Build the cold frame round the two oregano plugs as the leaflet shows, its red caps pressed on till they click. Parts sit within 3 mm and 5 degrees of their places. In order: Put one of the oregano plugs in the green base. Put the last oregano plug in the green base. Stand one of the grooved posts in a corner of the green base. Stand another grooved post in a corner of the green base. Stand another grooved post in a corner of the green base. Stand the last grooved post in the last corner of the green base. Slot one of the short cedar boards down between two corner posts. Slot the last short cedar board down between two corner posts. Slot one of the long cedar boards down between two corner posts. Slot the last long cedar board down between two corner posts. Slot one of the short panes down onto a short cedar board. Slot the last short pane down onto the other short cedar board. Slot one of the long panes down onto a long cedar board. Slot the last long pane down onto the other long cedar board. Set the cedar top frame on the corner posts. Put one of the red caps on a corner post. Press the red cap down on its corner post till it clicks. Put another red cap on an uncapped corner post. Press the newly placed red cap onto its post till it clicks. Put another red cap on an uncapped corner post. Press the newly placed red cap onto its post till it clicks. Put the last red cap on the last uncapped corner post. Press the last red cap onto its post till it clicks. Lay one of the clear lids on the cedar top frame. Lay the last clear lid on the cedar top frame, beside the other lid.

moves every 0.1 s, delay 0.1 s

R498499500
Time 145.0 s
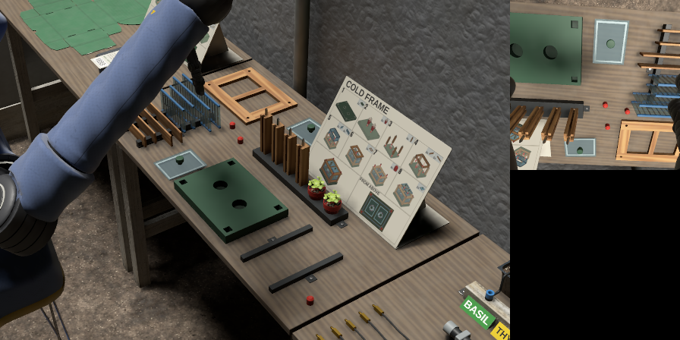C538 R456781719500600500446500584153t500408677i515590678m485590678e478674612

R498499500 B501503500
B503512500
B505524500
B508534500
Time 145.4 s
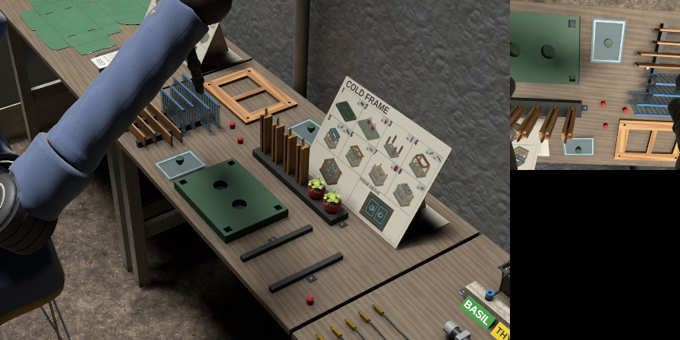C538 R455781722500600501446499584153t500408677i515590678m485590678e478675614

B511544499
B512552499
B513558500
B514561500
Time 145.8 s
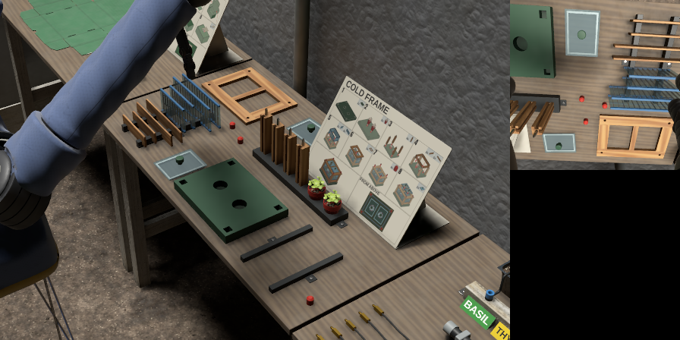C538 R448781742500600500446500584153t500408677i515590678m485590678e471675632

B515562500
B515560500
B514558500
B512552500
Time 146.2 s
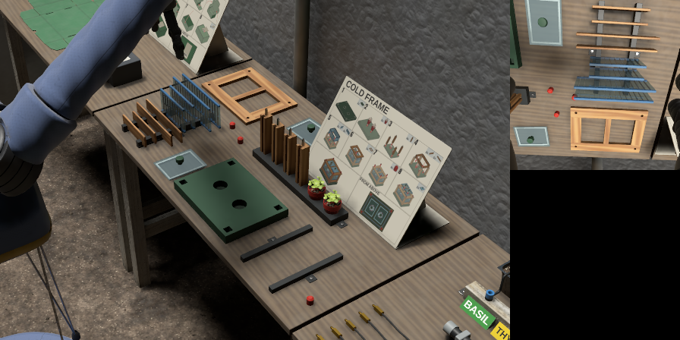C538 R439781768500600500446500584153t500408677i515590678m485590678e462675658

B510544500
B508533500
B505523500
B503511500
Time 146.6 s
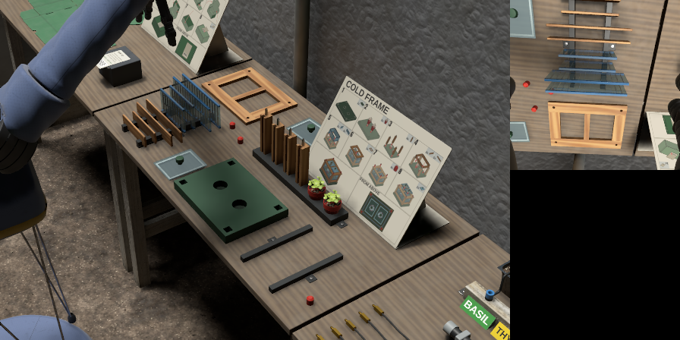C538 R432781786500600500446500584153t500408677i515590678m485590678e455674676

hold
hold
hold
hold
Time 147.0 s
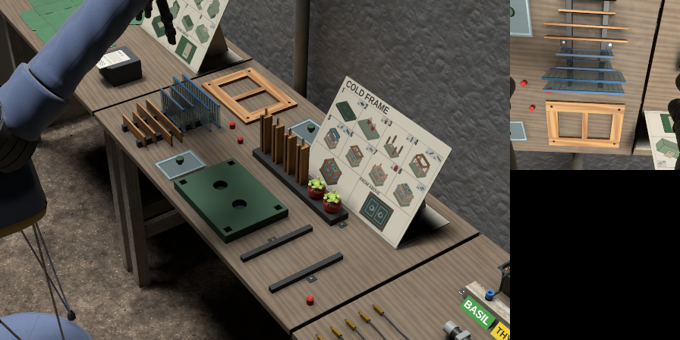C538 R433781786500600500446500584153t500408677i515590678m485590678e455674679

hold
hold
hold
R507502492500498500500t500501500i500499500m500499500
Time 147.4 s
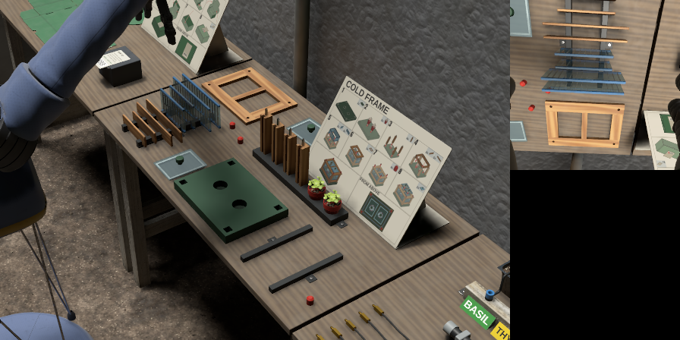C538 R432781787500600500446500584153t500408677i515590678m485590678e454674679

R517505484500496500500t500510500i500490500m500490500
R527508475500493500500t500512500i500488500m500488500
R536510468500490500500t500511499i500489499m500489499e519502469
R541511464500487500500t500508499i500490499m500490499e519501464
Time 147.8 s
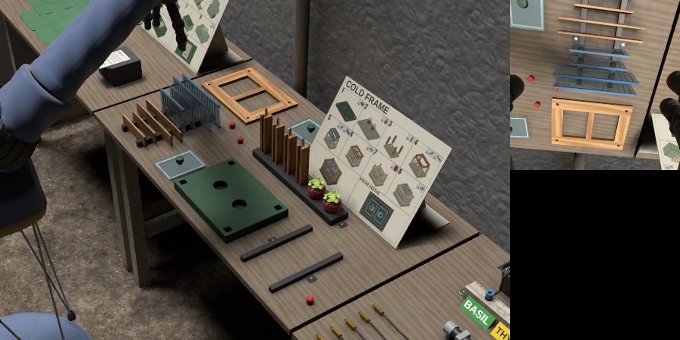C538 R442784778500600500439500579139t500419677i515580679m485580679e459676672

R543512461500485499500t500507500i500489500m500489500e519503462
R544513460500484499500t500506500i500488500m500488500e518504463
R544513460499483500500t500506500i500488500m500488500e516504463
R544512460499482500500t500507500i500488500m500488500e515505464
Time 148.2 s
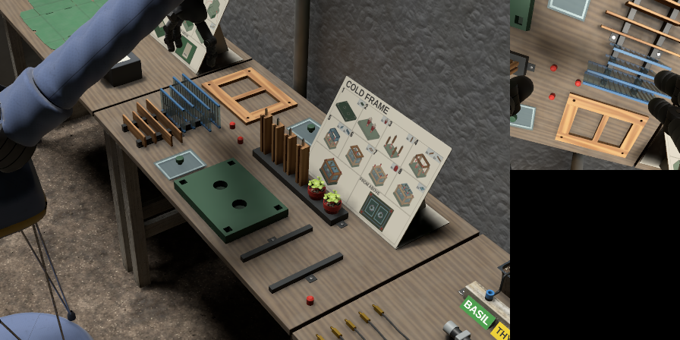C538 R462790761500600501422499563117t500427677i515566678m485566678e468676655

R544513460500482499500t500508500i500488500m500488500e513505465
R545513460500481499500t500508500i500488500m500488500e511504466
R545512460500481499500t500509500i500488500m500488500e509505468
R545512460500480499500t500509500i500488500m500488500
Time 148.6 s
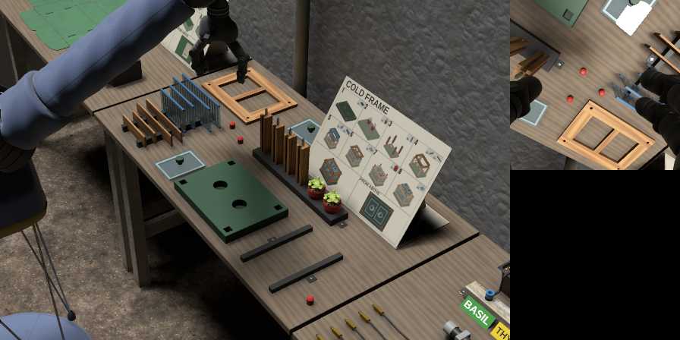C538 R482796743499600501408499538094t500436677i515552678m485552678e473678638

R544513460499480499500t500510500i500489500m500489500e517519468
R544513460499480499500t500510500i500495500m500495500e518521469
R545514461500480499500t500510500i500496500m500496500e517523469
R544513461500480499500t500511500e515524470
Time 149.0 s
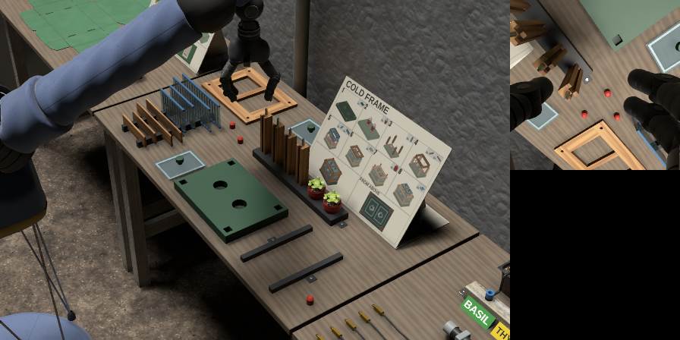C538 R503803725500600501400500508071t500448677i515542678m485542678e479683623

R544515460499481499500t500503500i500496500m500496500
R543516461499481499500t500515498i500487498m500487498e510519476
R542518462500481499500t500502500i500499500m500499500e513526475
R542523463500483499500t500516497i500491498m500491498
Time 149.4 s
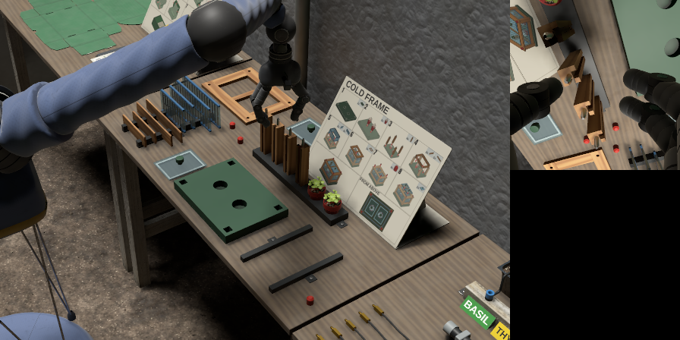C538 R523810707499600500402499478052t500460676i515534677m485534677e484692610

R541528464500484499500t500498501i500506501m500506501e513529482
R537532467499485499500e514534484
R532538471499486499500e513534488
R523540479500488499500e514537490
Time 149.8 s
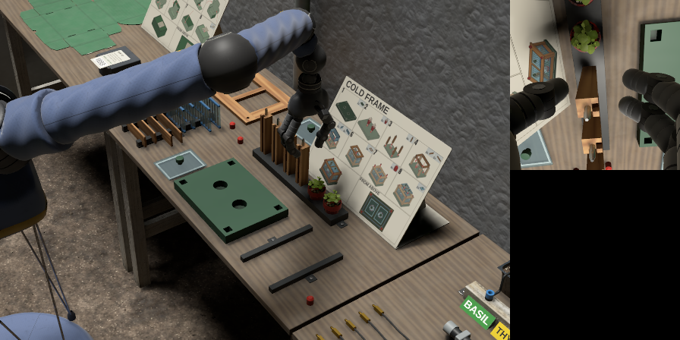C538 R541824692499600500410499456054t500461677i515537678m485537678e490704600

R513537488500491499500t500499500e512534493
R505529494500495499500
R500519499500498499500
R498507501
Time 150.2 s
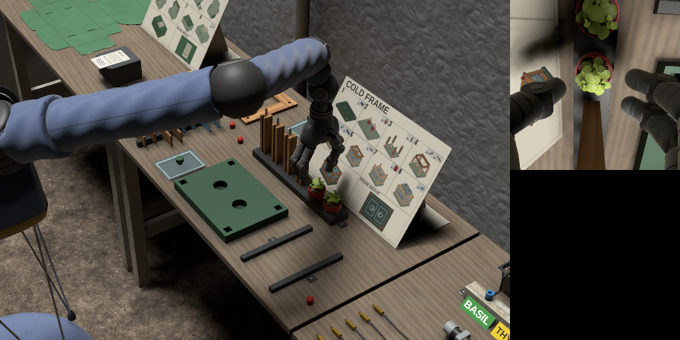C538 R547839687499600500416499445057t500459677i515539678m485539678e494717597

R498501501500500499500
hold
hold
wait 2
R497497501
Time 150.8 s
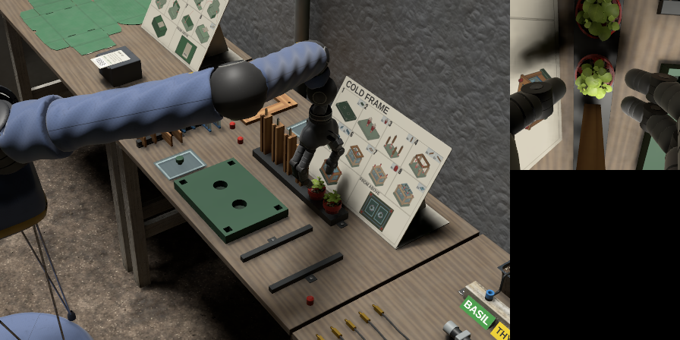C538 R547841687500600500416500445057t500459677i515539678m485539678e494718597

R497496502
R498497501
hold
hold
R500507500
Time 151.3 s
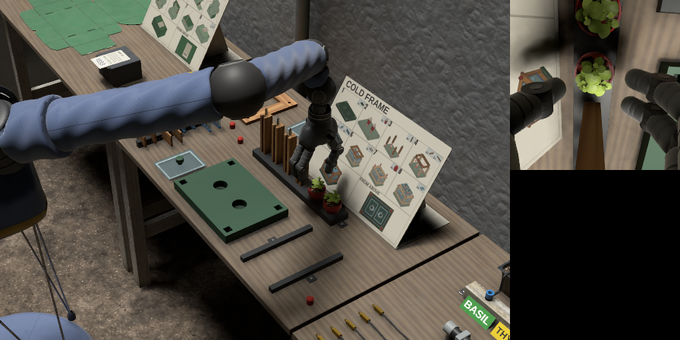C538 R546840687500600500416500445057t500459677i515539678m485539678e494718597

R502516500e506517503
R501522500e508526501
R500522500t500505500i500496500m500496500e507524500
R499518500i500495500m500495500e505517502
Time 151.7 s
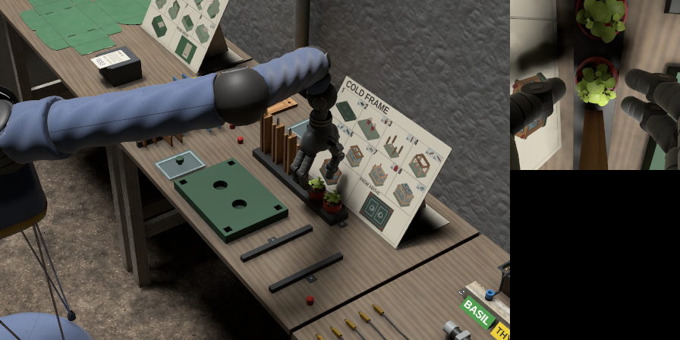C538 R547847687500600500416500445057t500459677i515539678m485539678e496724598

R498512500t500505500i500495500m500495500
R498506500t500506500i500495500m500495500
Rt500506500i500495500m500495500
Rt500506500i500495500m500495500
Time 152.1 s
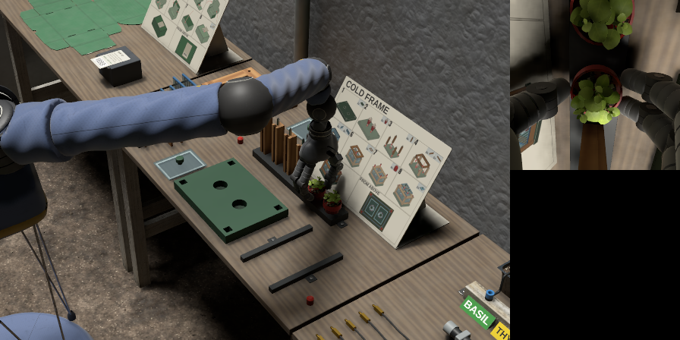C538 R547853687500600500416500445047t500465677i515534678m485534678e497728598

Rt500502500i500499500m500499500
Rt500504498i500497499m500498499
Rt500507497i500495498m500495498
R499496501t500509497i500493498m500494498
R499487501
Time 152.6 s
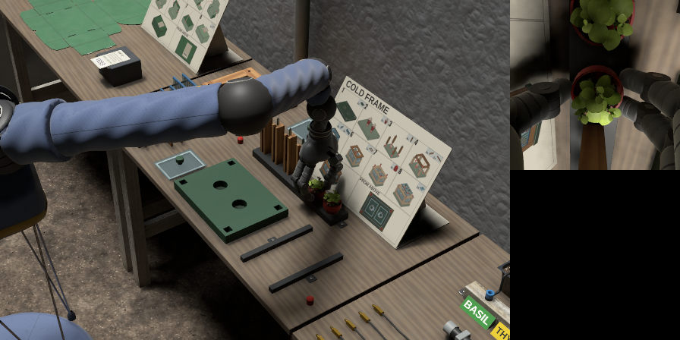C538 R547853687500600500416500445043t500467677i515533678m485532678e497728597

R497476500
R489467498
R478464496
R461471493499499500500e492486481
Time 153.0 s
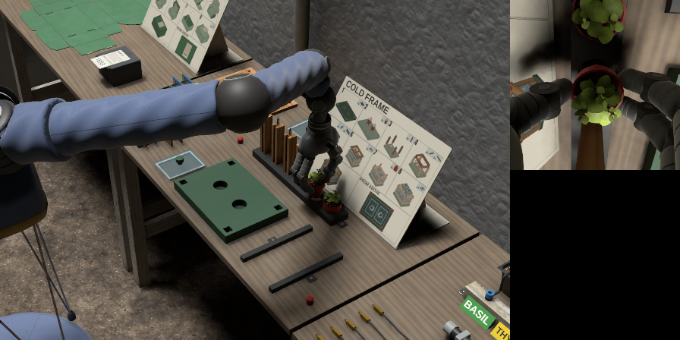C538 R546845687500600500416500445042t500468676i515533678m485531678e496724595

R448481490e492490477
R442488489e493497474
R440492488e493499475
R439495488e493499478
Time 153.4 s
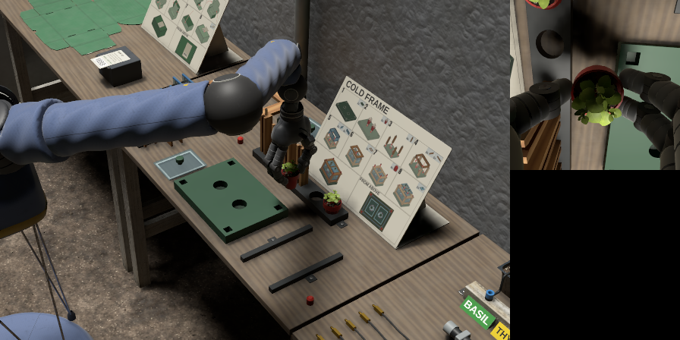C538 R526836683501600500417501445042t500468676i515533678m485531678e492719584

R440498489e495502481
R447505490e497505486
R457513492
R474517496
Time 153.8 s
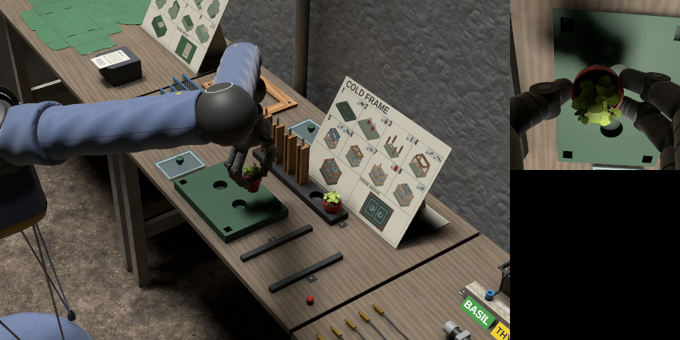C538 R501836678502600500417501445042t500468676i515533678m485531678e489718575

R489516498
R496510500
hold
hold
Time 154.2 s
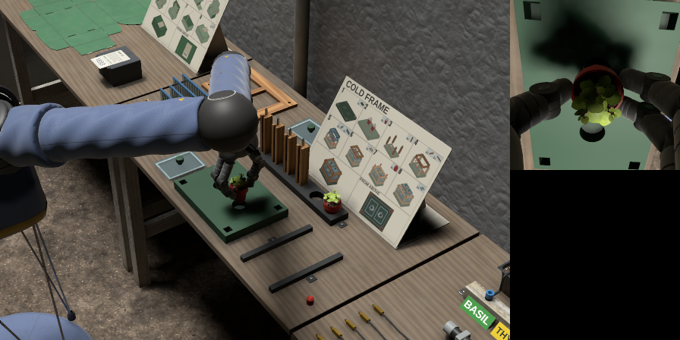C538 R494843676501600499417500445042t500468676i515533678m485531678e490722575

hold
R499505500500501501500
R500512499
R500514499
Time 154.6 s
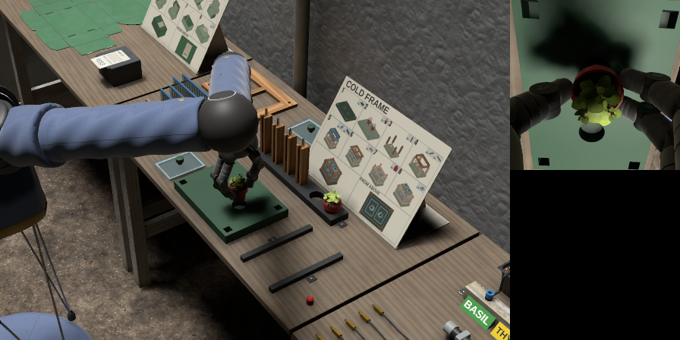C538 R494844676500600499416499445042t500468676i515533678m485531678e490723575

R499512500
R498511501
R499509501e502504503
R499505500
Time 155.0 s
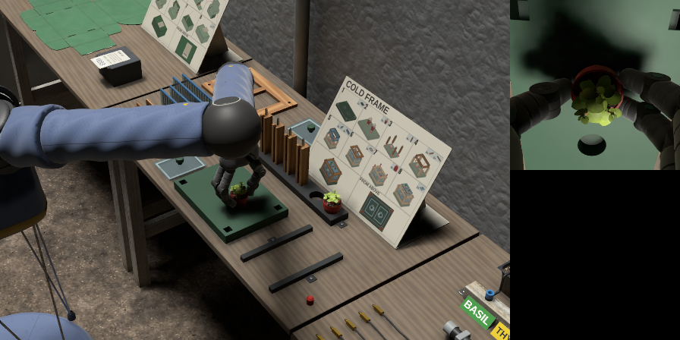C538 R494850676499600499416499445042t500468676i515533678m485531678e492726576

hold
hold
Rt500506499i500495499m500496499
Rt500502500i500498500m500499500
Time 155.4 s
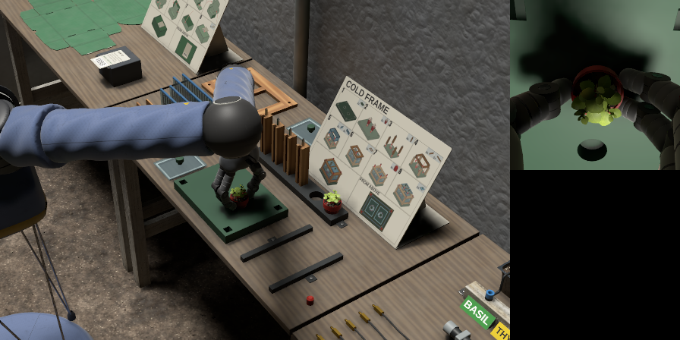C538 R494852676499600499416499445043t500467677i515533678m485532678e492726576

Rt500499500i500501500m500501500
Rt500498500i500502500m500502500
R499498501t500497500i500504500m500503500
R499496500t500496500i500504500m500504500
R499486500t500494500i500505500m500506500
R499475500
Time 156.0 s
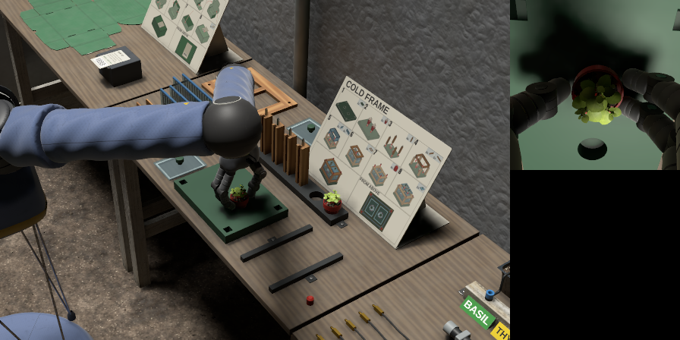C538 R495851676499600499416499445050t500463677i515537678m485535678e492726576

R499462501
R504456500e491479494
R524463499e493483497
R544475498
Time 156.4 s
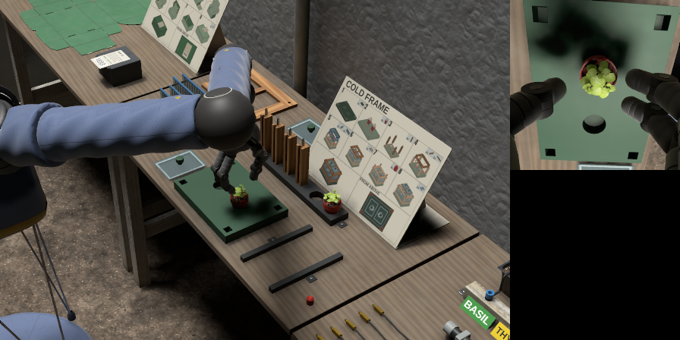C538 R497835676500600500416500445058t500460677i515539678m485539678e489719573

R555489497
R559498497
R559502497e505502513
R558504497500500498500
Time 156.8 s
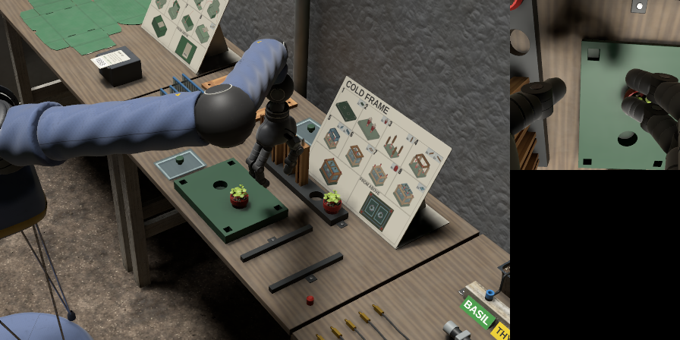C538 R521831675498600500416498445058t500460677i515539678m485539678e489718575

R557506497
R556508496
R551510496e508506522
R542512497e508508521
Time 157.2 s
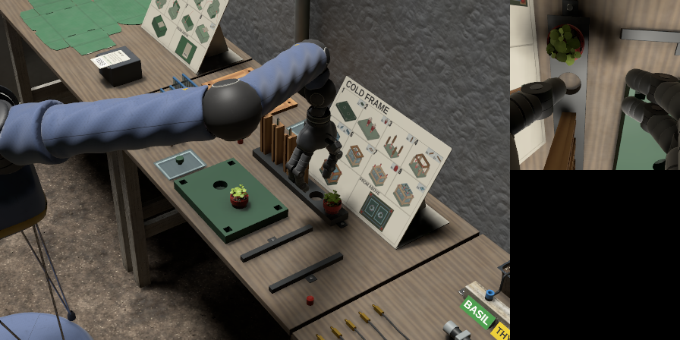C538 R547834673498600500416499445058t500459677i515539678m485539678e492720582

R526512499e506509514
R511513499e505511507
R502508499
hold
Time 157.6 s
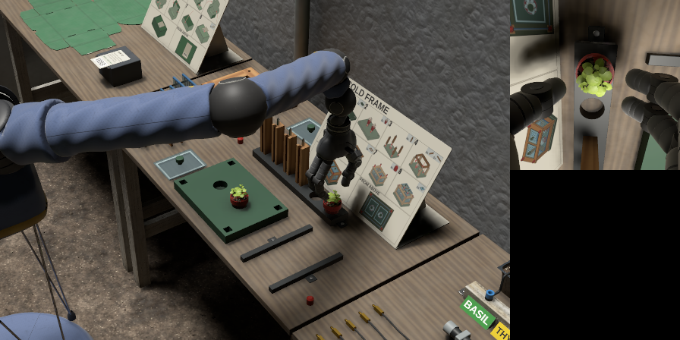C538 R557840672499600500416499445058t500459677i515539678m485539678e494722588

hold
hold
R499508502500499499500
R499517502
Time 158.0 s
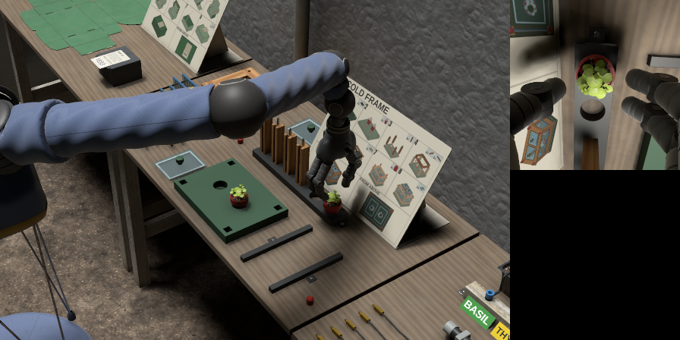C538 R557840672500600500416500445058t500459677i515539678m485539678e494723588

R499522501
R499521500t500504500i500496500m500496500
R498518500t500505500i500495500m500495500
R498512500t500505500i500495500
